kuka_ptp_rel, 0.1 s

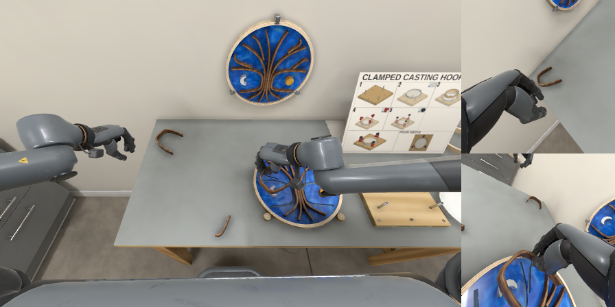R joints 69 84 -107 135 18 -22 61, 442 -119 83, 5 6 -100, 67 74 8, 0, tips 17 38 123, 24 55 124, 6 54 124, -13 42 57. L joints 40 110 -70 134 49 -26 52, 482 327 134, 0 0 -100, -96 26 0, 15, tips 17 -31 124, 25 -62 125, 6 -62 124, -13 -41 67. Torso joints 743. Base. Camera 124 -2 609, 59 -1 -81, -2 -100 0

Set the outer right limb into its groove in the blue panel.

R: PTP_REL {A1 -4.62, A2 3.58, A3 2.69, A4 0.54, A5 -4.27, A6 -0.28, A7 4.53}
R: GRIP(0.0)
L: PTP_REL {A1 -0.06, A2 -0.08, A3 -0.04, A4 -0.02, A5 -0.24, A6 -0.01, A7 0.17}
L: GRIP(15.7)
